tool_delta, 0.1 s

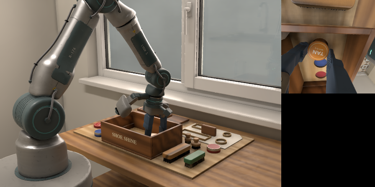R 19 521 1288, -15 99 4, -84 -11 -53, 57. Base. Camera 578, -1 26 97, 100 2 0

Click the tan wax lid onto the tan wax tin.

R503500508500500500490 B500500500
